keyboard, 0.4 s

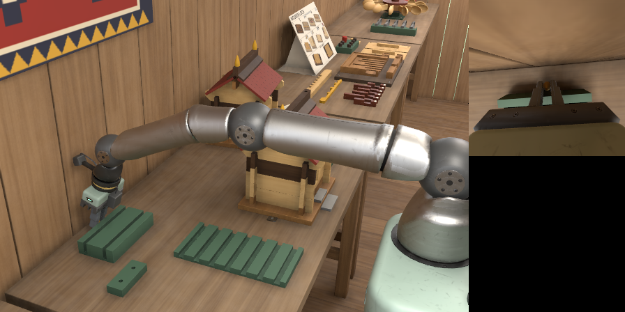R -342 758 1146, -28 95 12, 40 0 92, 15. Base. Camera 787, 0 45 90, 100 -1 0

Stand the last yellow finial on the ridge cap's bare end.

> d2 r41 w2 x15
